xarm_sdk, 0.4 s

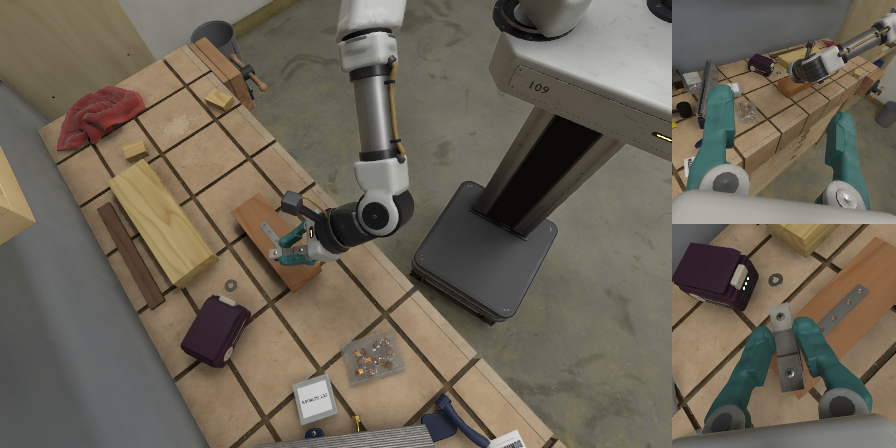R 584 -312 111, 53 -61 -59, -76 -65 0, 15. L 419 133 361, 48 -86 -17, -88 -47 -6, 72. Camera 674 -94 657, -29 -30 -91, -58 81 -8
right.set_servo_cartesian([583.6, -312.1, 111.0, -179.9, -54.0, -49.3])
right.set_gripper_position(173)
left.set_servo_cartesian([418.6, 132.7, 360.5, -160.9, -79.7, -80.4])
left.set_gripper_position(850)

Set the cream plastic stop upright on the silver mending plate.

right.set_servo_cartesian([576.9, -334.9, 106.3, -179.9, -53.9, -49.8])
right.set_gripper_position(0)
left.set_servo_cartesian([418.6, 132.5, 360.6, -160.7, -79.7, -80.6])
